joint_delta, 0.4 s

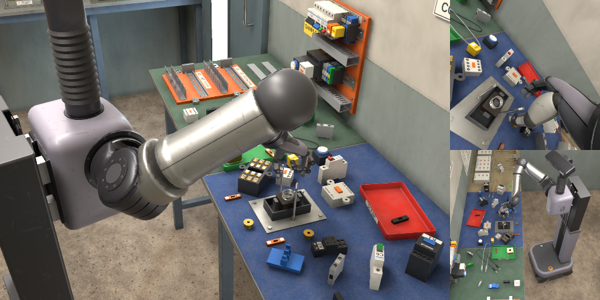R joints 134 32 41 125 70 62 -69, 470 -94 134, 0 -1 -100, 94 -33 0, 44, tips 13 11 104, 20 68 105, 5 68 105, -9 34 56. Torso joints 801. Base. Camera -148 -757 792, 46 70 -55, 83 -55 0

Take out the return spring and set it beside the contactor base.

R427472498464428465514501t500500500i500500500m500500500r500500500 B500500500
